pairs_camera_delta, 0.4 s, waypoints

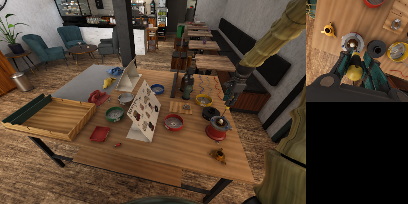R 484 -9 814, 0 76 65, 12 -64 76, 31. Base. Head -16 40. Camera 818, 0 -77 -64

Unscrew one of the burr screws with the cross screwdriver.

position x=+1 y=-2 z=+2 rotation rx=+0.1 ry=+39.7 rz=+33.3 grip=-31 | base forward=+0 left=+0 turn_left=+0.0 | head pan=+0.1 tilt=+0.0
